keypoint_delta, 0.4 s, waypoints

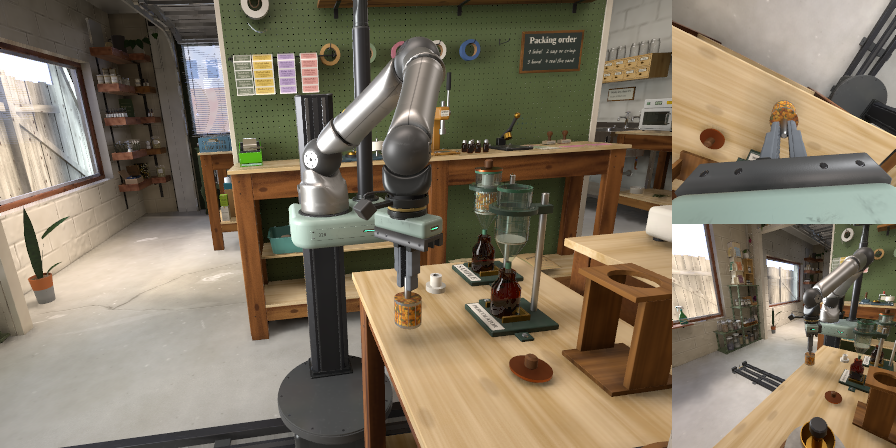R 110 280 599, 1 100 0, -61 1 79, 10. Base. Camera 394, -1 27 96, 100 5 0

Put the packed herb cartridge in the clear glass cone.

R552345516494500508507500492
